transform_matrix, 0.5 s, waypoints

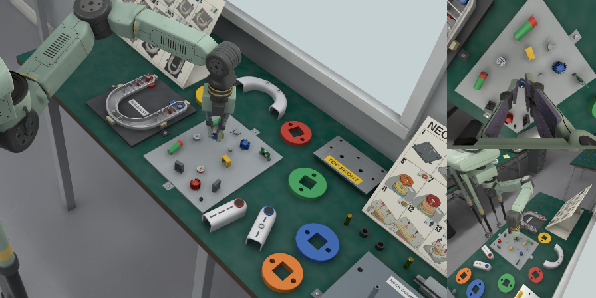R 705 -196 72, 0 0 -100, 75 -66 0, 12. Base. Camera -10 -937 1093, 49 48 -73, 77 -63 10
matrix: 0.663 0.749 0.003 0.705 0.749 -0.663 -0.002 -0.196 0.000 0.004 -1.000 0.072; gripper: 0.012
base: 0.000 0.000 0.000

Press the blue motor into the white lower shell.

matrix: 0.662 0.749 0.001 0.720 0.749 -0.662 -0.001 -0.053 0.000 0.001 -1.000 0.069; gripper: 0.000
